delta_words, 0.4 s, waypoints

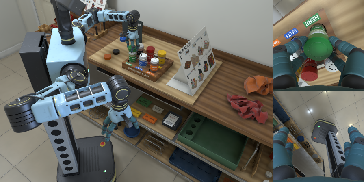R -50 713 555, 0 100 0, -88 0 -48, 112, tips 19 -66 131, 19 66 131, -19 66 131, -19 -66 131. L -11 797 1314, 0 100 0, -43 0 90, 39, tips 19 27 130, 19 -28 131, -19 -28 131, -19 27 131. Base. Camera 966, 1 67 74, 100 -2 0

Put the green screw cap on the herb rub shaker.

R right 0t500500500i500500500m500500500r500500500 L right 1 down 8 close 15t499474491i502543477m502543477r502458478 B500500500
